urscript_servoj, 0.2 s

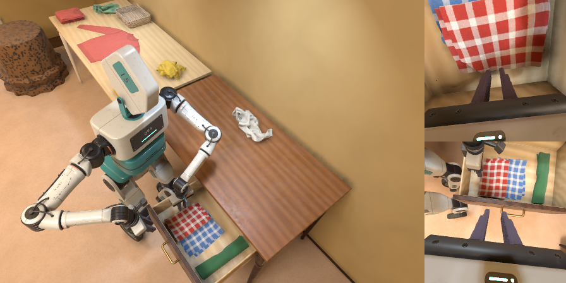R joints 76 82 -78 126 -82 71 -30, 371 -261 873, 10 35 -93, 95 -30 -1, 30. L joints 73 4 -114 90 -106 66 75, 341 -21 643, -4 1 -100, -29 -96 0, 22. Torso joints 304. Base. Camera 876 -538 2118, -36 53 -77, 80 60 3
servoj([1.3263, 1.4260, -1.3668, 2.1924, -1.4249, 1.2343, -0.5318]) # right
rq_move(195) # right
servoj([1.2800, 0.0784, -1.9961, 1.5690, -1.8501, 1.1508, 1.3144]) # left
rq_move(211) # left
set_torso([0.304])
set_base([0.000, 0.000, 0.0000])

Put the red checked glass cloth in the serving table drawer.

servoj([1.2941, 0.1007, -2.0260, 1.6598, -1.9813, 1.1232, 1.4345]) # left
rq_move(206) # left
